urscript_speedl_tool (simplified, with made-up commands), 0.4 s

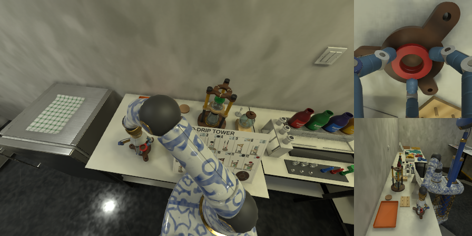R -205 733 339, 0 100 0, 9 0 100, 50, tips 0 -34 146, 29 16 146, -29 15 146. Base. Head 8 53. Camera 774, 0 80 60, 100 0 0

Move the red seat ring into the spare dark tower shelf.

speedl(in_tool([0.000, 0.000, 0.000, 0.00, 0.00, 0.00]), a=5)
rq_move(144)
set_thumb([0.000, -0.037, 0.006])
set_index([0.035, 0.023, 0.006])
set_middle([-0.035, 0.026, 0.006])
set_base([0.000, 0.000, 0.000])
set_head([0.00, 0.00])
